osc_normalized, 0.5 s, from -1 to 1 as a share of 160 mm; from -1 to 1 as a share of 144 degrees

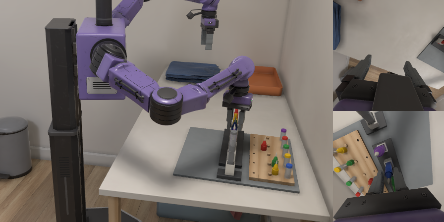R 513 -280 932, 1 0 -100, -89 46 -1, 29. L 502 241 1102, 0 0 -100, 0 -100 0, 94. Base. Camera 115 -1522 1506, 11 92 -38, 99 -11 4

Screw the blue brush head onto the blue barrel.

[0.002, 0.000, -0.002, -0.003, -0.001, 0.432, 0.38, 0.000, 0.000, 0.000, 0.000, 0.000, 0.000, -1.00, 0.000, 0.000, 0.000]
